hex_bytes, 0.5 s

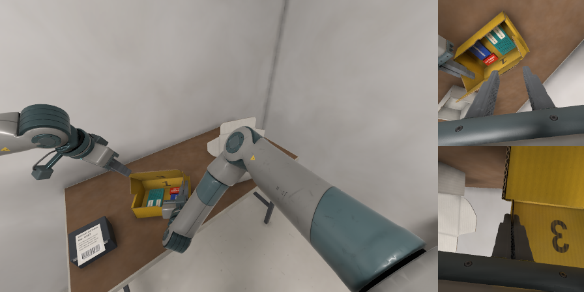R -148 589 487, -9 22 97, -100 -3 -9, 2. L -331 413 402, 6 91 42, -94 -9 33, 44. Base. Camera 703, 0 61 79, 100 0 0

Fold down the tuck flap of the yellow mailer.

800800800800800800FF76BC82E7F5939954C3DA8D800800800
